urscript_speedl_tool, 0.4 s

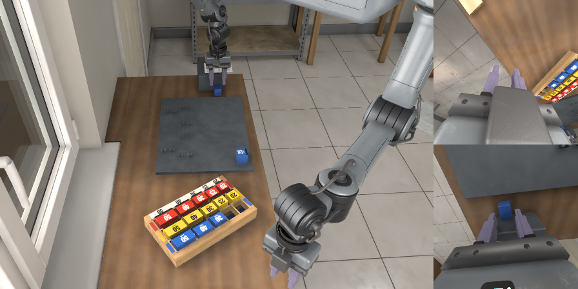R 15 884 1386, 0 100 0, -99 0 -12, 39. L 149 742 439, 0 100 0, -78 0 63, 30. Base. Camera 946, 1 66 75, 100 -1 0

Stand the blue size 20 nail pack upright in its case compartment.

speedl(in_tool([-0.001, 0.001, 0.062, 0.00, 0.00, 0.00]), a=5) # right
rq_move(149) # right
speedl(in_tool([0.000, 0.000, 0.000, 0.00, 0.00, 0.00]), a=5) # left
rq_move(173) # left
set_base([0.000, 0.000, 0.000])
